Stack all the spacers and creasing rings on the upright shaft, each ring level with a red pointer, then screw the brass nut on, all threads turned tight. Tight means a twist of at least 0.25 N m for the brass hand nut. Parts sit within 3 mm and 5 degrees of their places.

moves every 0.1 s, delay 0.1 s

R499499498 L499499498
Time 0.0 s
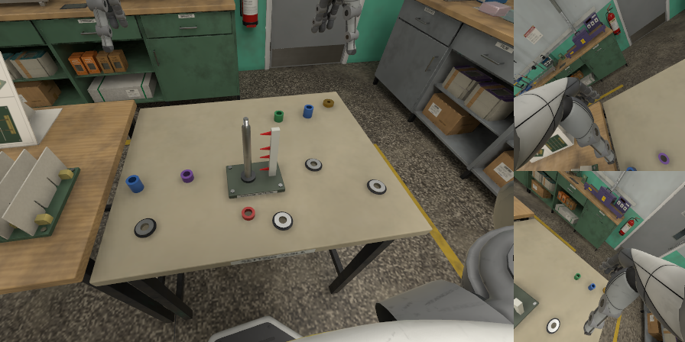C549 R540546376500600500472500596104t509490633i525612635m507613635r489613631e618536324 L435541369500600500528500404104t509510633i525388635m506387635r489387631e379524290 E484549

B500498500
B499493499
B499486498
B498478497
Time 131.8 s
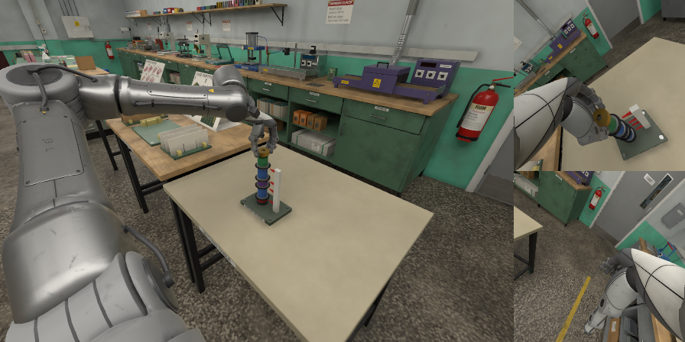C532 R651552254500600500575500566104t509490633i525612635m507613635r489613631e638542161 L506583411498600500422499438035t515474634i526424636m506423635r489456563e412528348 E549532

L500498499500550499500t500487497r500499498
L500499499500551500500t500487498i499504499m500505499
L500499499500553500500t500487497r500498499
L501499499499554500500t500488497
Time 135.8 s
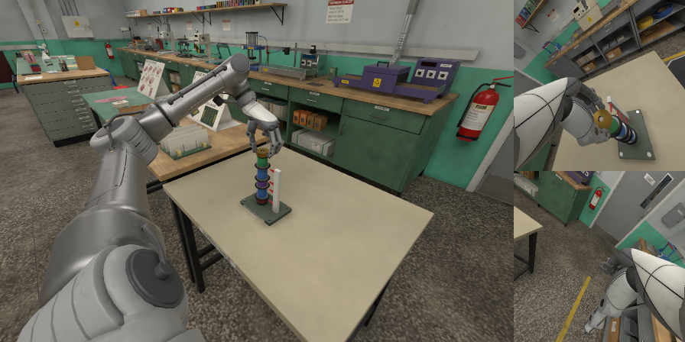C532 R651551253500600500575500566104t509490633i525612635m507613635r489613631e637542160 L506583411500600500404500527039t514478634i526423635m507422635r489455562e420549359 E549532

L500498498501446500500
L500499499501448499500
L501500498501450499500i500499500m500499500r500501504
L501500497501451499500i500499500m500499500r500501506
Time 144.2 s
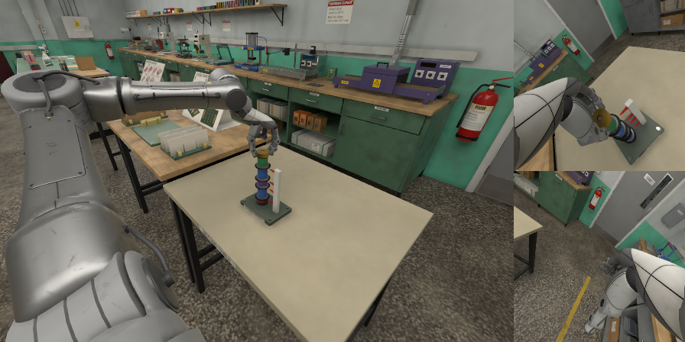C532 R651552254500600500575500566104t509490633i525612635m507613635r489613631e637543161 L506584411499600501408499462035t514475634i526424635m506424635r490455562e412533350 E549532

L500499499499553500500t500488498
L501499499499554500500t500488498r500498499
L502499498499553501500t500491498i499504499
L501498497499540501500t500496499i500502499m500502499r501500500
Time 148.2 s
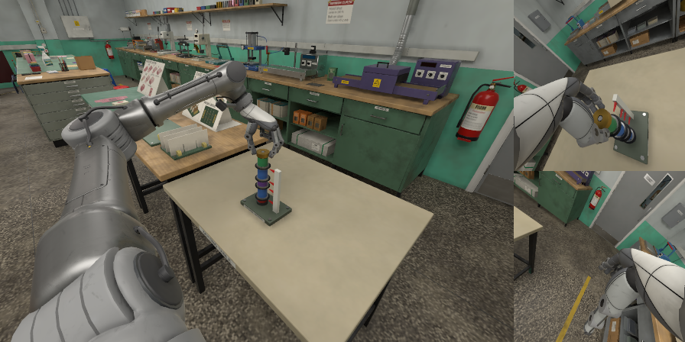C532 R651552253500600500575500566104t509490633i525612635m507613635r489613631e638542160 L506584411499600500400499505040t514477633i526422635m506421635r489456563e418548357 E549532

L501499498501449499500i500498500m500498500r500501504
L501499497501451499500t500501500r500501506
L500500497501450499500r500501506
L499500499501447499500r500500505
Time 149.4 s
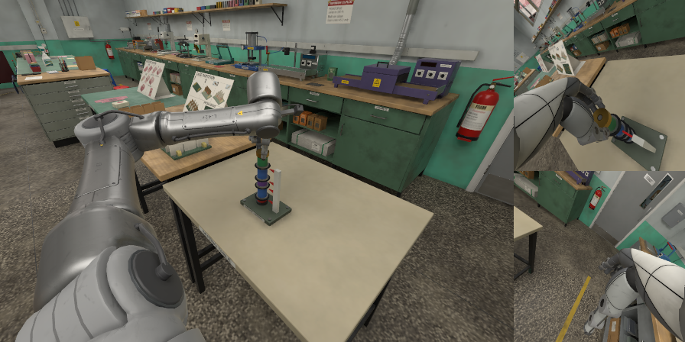C532 R651552254500600500575500566104t509490633i525612635m507613635r489613631e637542160 L506584411499600501511501401037t514475634i526422635m507421636r489457571e424552361 E549532

L499499499499535499500t500489498i500506499m500507498r500500497
L498499499499549499500t500489498r500500497e466455471
L498499498500553499500t500489497i499506499m500507498r500500497
L500498499500553499500t500489498i499506499r500500497
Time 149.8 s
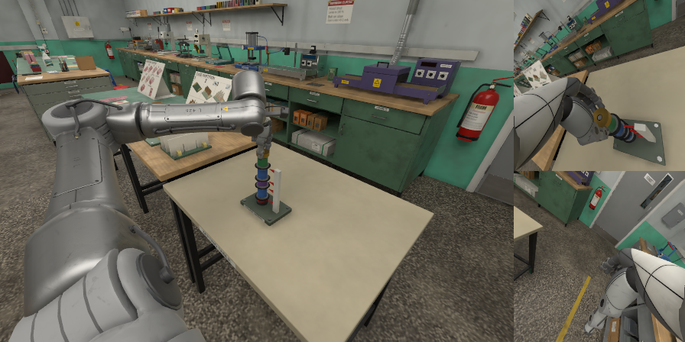C532 R651552254500600500575500566104t509490633i525612635m507613635r489613631e638542160 L506584411499600499459499409035t515474634i526423635m507422635r489456567e412535351 E549532

L501498499500551499500t500490498i499507499r500500497
L500498500500550498500t500490498r500499497
L499498499500550498500t500488497i500505499m500506499r500499497e507543519
L499498499500552499500t500487497m500505499r500499497
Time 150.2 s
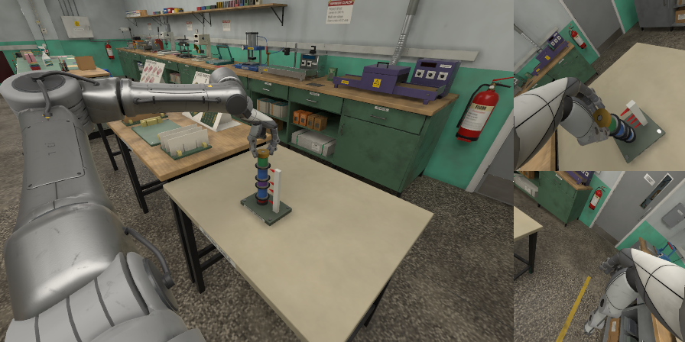C532 R651552254500600500575500566104t509490633i525612635m507613635r489613631e637542161 L506584411499600500412499453035t514475634i525424635m507424635r489456564e412533350 E549532

L500498498500554500500t500487497r500499498
L501499498499555500500t500488498
L501499498499555501500t500489498r500498499
L501498497500546501500t500494499i499503499m500503499r500499500e554517524
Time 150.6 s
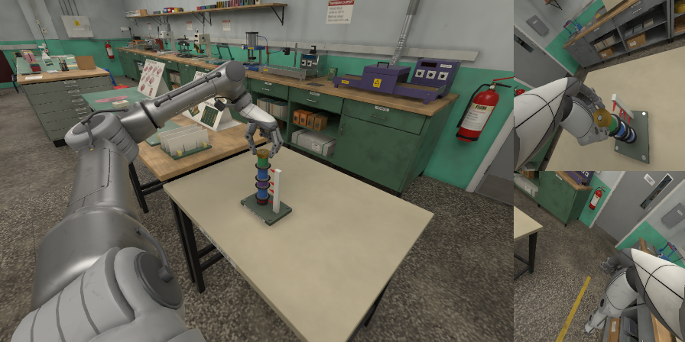C532 R651552254500600500575500566104t509490633i525612635m507613635r489613631e638542160 L506585411501600501404501529035t514474634i526423635m506423635r489455561e424555361 E549532

L501498497500529501500t500499500i500501500m500501500r500501500
L500498497500503502500t500499500i500499500m500499500e507496503
L500499498499472502500t500499499i500498500m500498500e475487491
L499499498500452501500t500499499i500497500m500497500
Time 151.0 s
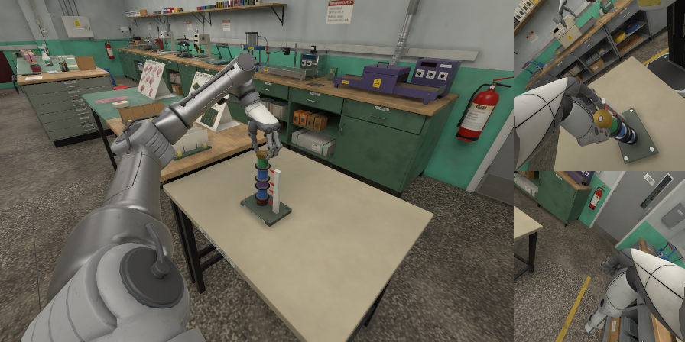C532 R651553253500600500575500566104t509490633i525612635m507613635r489613631e637543160 L506585411501600500424501565037t514478634i526424635m506424635r489455561e436559366 E549532

L498498498500445500500m500497500
L499497497500445500500t500502500i500496500m500496500
L500498498501447499500i500497500
L500499498501448499500r500500502
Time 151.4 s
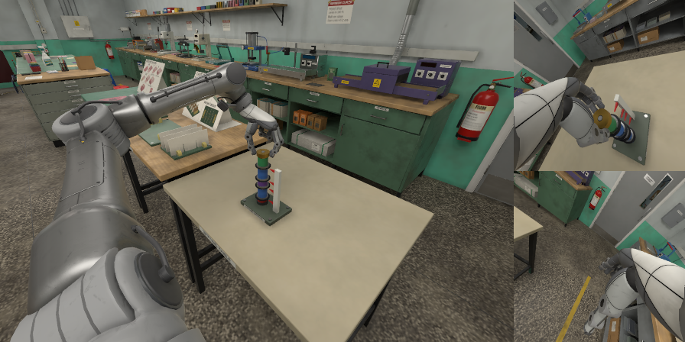C532 R651552254500600500575500566104t509490633i525612635m507613635r489613631e638542160 L506584411499600499400499497041t514478633i526421635m506420635r489455561e417545356 E549532

L500500498501451499500m500499500r500501506
L500500498501452499500t500501500
L500500498501449500500r500501506
L500499499501446500500t500499500m500501500r500500506e511548524
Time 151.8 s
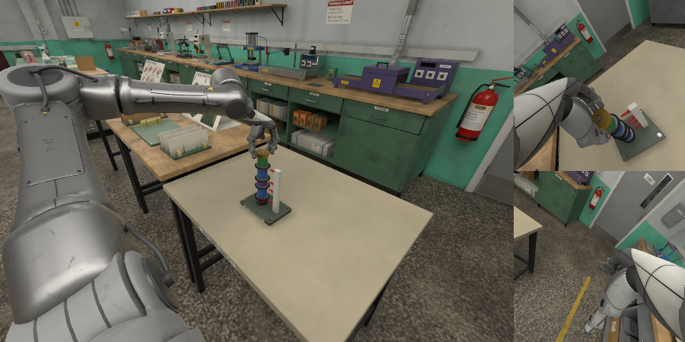C532 R651552254500600500575500566104t509490633i525612635m507613635r489613631e637542161 L506585411499600499428498430045t514480634i526418635m506418635r489456566e412528348 E549532

L500499500502444500500t501496500i500504500m500505500
L500498500502446500500
L501497499502466501500t501496500m500505500
L501497498502491501500t500497500i500504500m500499500
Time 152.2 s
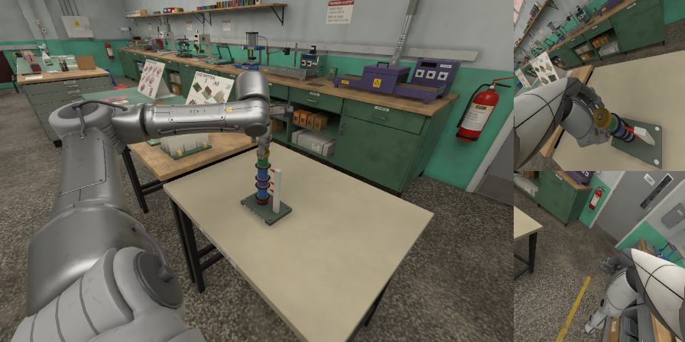C532 R651552254500600500575500566104t509490633i525612635m507613635r489613631e637542160 L506585411501600499505499400039t514477634i526422635m506422635r489456572e422550360 E549532

L499498498501519501500t500497501
L498498498500540501500t500499500i500499500m500502499
L498498498500550500500t500495499i499501500m500505499r500500498
L499498498500553499500t501490497i499505499m500507498r500500497
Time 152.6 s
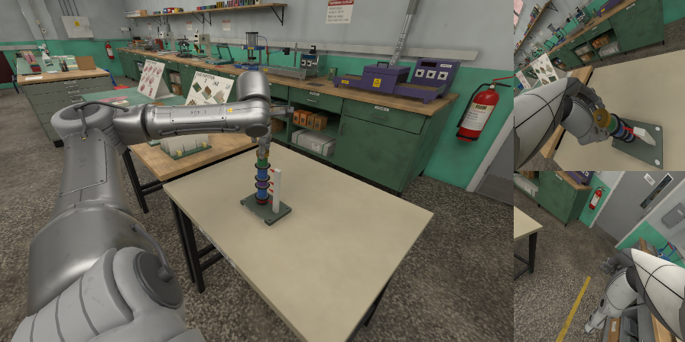C532 R651552253500600500575500566104t509490633i525612635m507613635r489613631e637542160 L506585411499600499480499402038t514475634i526422635m506421635r489456572e416544356 E549532

L500498499501552498500t500490498i499507499m500507499r500500497
L501497500501549498500t500491498m500508498r500500497
L500497499500549498500t500491498r500500497e504524512
L500498499500551499500t500490497i500504499m501506498r500500497
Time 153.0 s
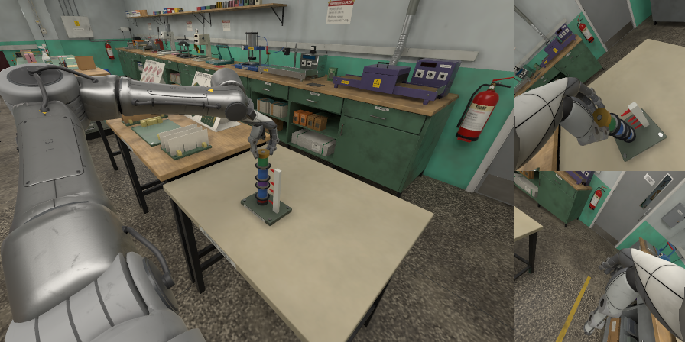C532 R651552254500600500575500566104t509490633i525612635m507613635r489613631e637542161 L506585411499600500413499451035t514475634i525424635m506423635r489456568e412533350 E549532

L500498499500552499500t500489498r500500497
L500498498499553500500t500488498i500502500m501505499r500499497
L501498498499554501500t500489498r500499497
L501498497500554501500t500490498
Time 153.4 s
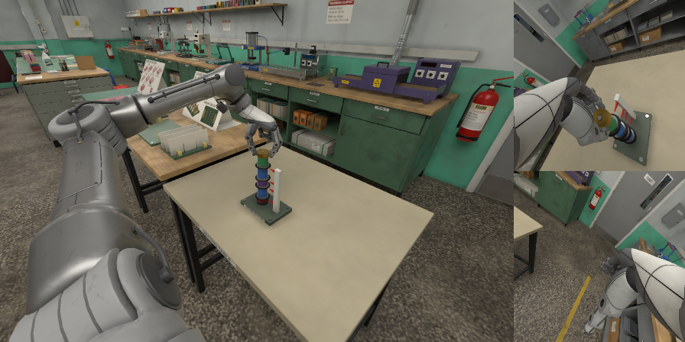C532 R651552254500600500575500566104t509490633i525612635m507613635r489613631e638542160 L506585411501600500401501515035t515474634i526424635m507423635r489456564e420550359 E549532

L501498497500541501500t500496499i500501499m500502499r500501500
L501498497500522501500t500499500i500500499m500500499r500501502
L500498497500494502500t500499500i500499500m500499500
L500498498500465502500t500499499i500498500m500498500e468487488
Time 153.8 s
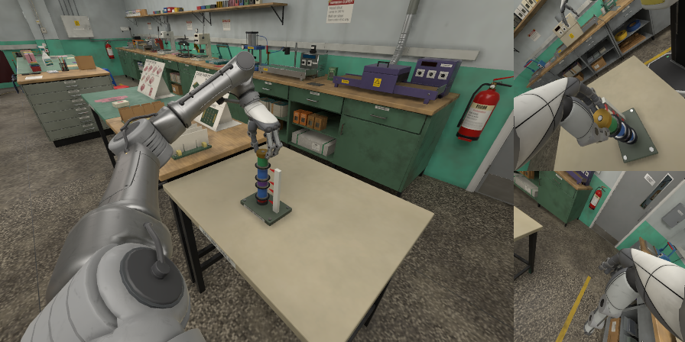C532 R651552253500600500575500566104t509490633i525612635m507613635r489613631e637542160 L506584411502600500426501567037t514477634i526424635m507424635r489456563e436559367 E549532

L499498498500449501500t500499499i500498500
L498498498500445500500t500500499i500497500m500497500
L499498498500446499500t500501500i500497500m500496500e460450469
L500499498501447499500
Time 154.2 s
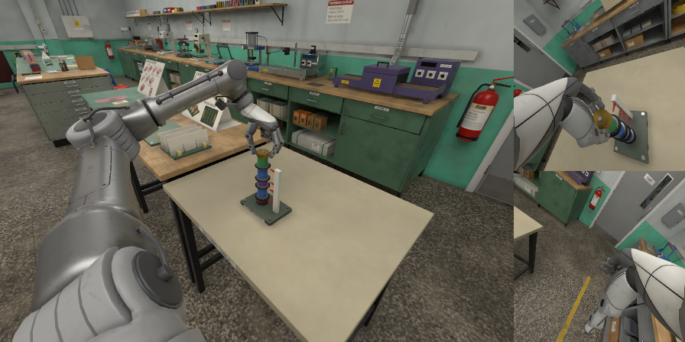C532 R651552253500600500575500566104t509490633i525612635m507613635r489613631e638542160 L506584411499600500401499510040t514478633i526422635m507421635r489456565e419549358 E549532

L500500498501449500500t500502500i500498500r500500502
L500499498501451499500t500501500r500500504
L500500498501451499500r500500505
L500500498501449500500r500500504
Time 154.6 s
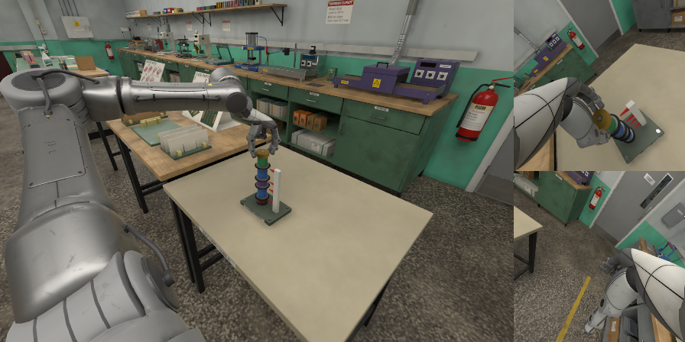C532 R651552254500600500575500566104t509490633i525612635m507613635r489613631e637542161 L506584411499600499421499439045t514480633i526419635m507418635r489456566e412529348 E549532

L499499500502445500500t500499500i500501500m500502500r500500503
L499499501502444500500t501495501i500505501m500506501
L501498499502451500500t501492501i500508501m500509500
L502497498502471501500t502490501i500510501m500511500
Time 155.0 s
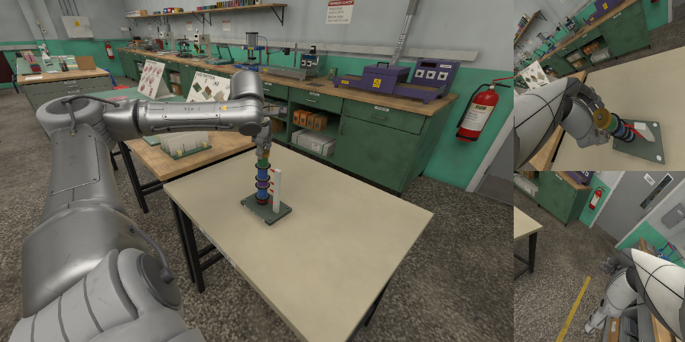C532 R651552254500600500575500566104t509490633i525612635m507613635r489613631e638542160 L506585411501600499486499401042t514479634i526420635m507420635r489456571e417545357 E549532

Lt500500499i499501500m500502499
Lt500495498i499502499m500504498r500500499
Lt501490497i499504498m500506497r500500497
L499498498501505500500t501483496i499509497m500511496
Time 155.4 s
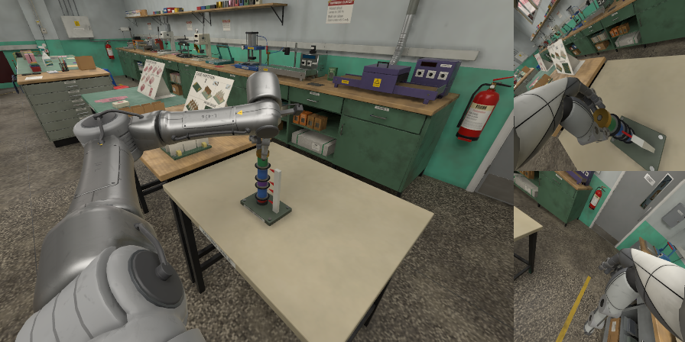C532 R651552253500600500575500566104t509490633i525612635m507613635r489613631e637542160 L506585411500600500511500401037t514475634i526422636m507422636r489456571e424552361 E549532

L499498499501522500500t502473492i498515496m499516494r500500497
L499498499500537500500t503468489i498518495m499519493r500500497
L498498498500544500500t503467488i498518495r500500497e473456474
L499498498501546500500t503467489m500518493r500500497
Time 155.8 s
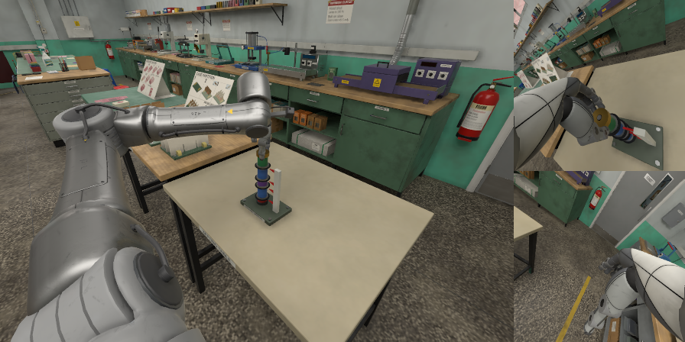C532 R651552254500600500575500566104t509490633i525612635m507613635r489613631e637542160 L506585411499600499482499402033t515473633i526424635m506424635r489456567e417545356 E549532

L499498498501547499500t503468489r500499497
L500497499500546498500t502468489m501519493r500499497
L500497500500546499500t502469489r500499497
L500497500501546499500t502468488
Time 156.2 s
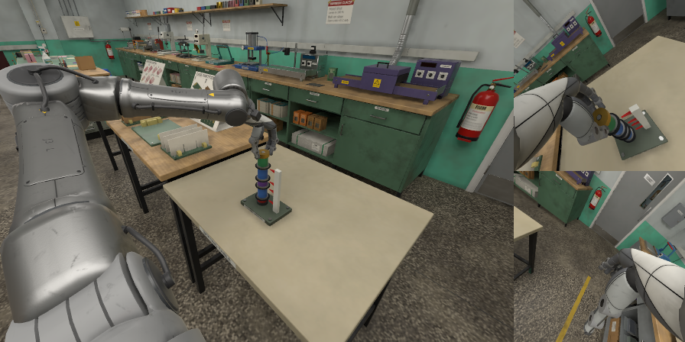C532 R651552254500600500575500566104t509490633i525612635m507613635r489613631e638543161 L506585411499600500419499442032t515473634i526425635m506424635r489455563e412530349 E549532

L500498499500546499500t502467488m500518493r500499498
L500497497500547499500t502467488m500516494
L501497497500548500500t502467488r500498499
L502498495499543500500t502467488
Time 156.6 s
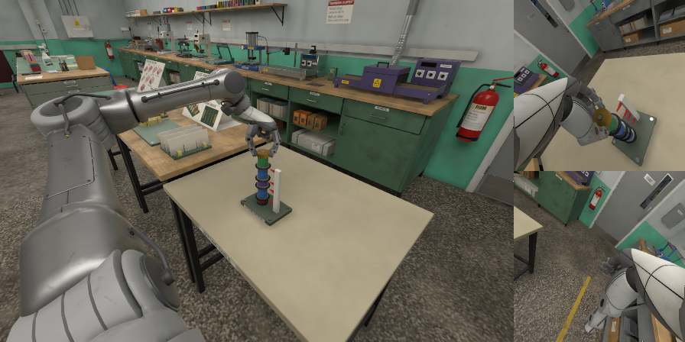C532 R651552254500600500575500566104t509490633i525612635m507613635r489613631e638542160 L506585411501600501400501496032t515473634i526424635m505426635r489454561e416545355 E549532

L501497492499526501500t502468489i498520495m502513495
Lt502467488i498519495m501512495
L500498495t502466488i498517495
Lt502465488
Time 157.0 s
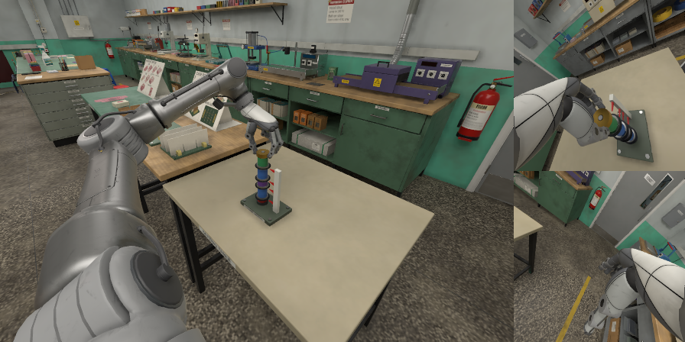C532 R651552253500600500575500566104t509490633i525612635m507613635r489613631e637542159 L506585411501600501406501534032t514475634i526426635m505427635r489453560e425555361 E549532

L500498496500505501500t502465488i498515496
L500498497499514502500t502465488
L500498498499521502500t502465488
L500499497500525502500t502465487i498516495
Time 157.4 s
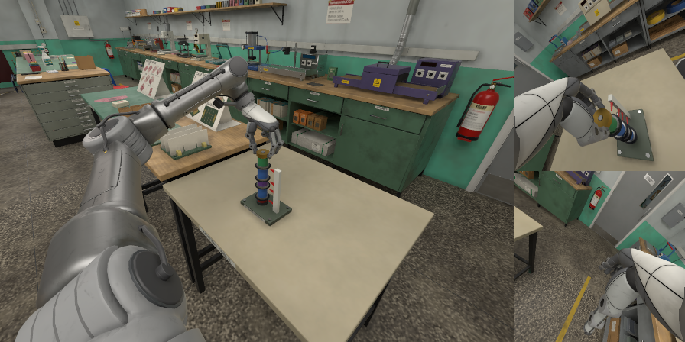C532 R651552253500600500575500566104t509490633i525612635m507613635r489613631e638542160 L506585411501600500409501541033t514475634i525425635m505427635r489453560e428557363 E549532

L499498496500523502500t501465488i498517495
L498498495500514502500t501466488m502510497
L497498494t501466488i499519495m502509497
Lt501466488
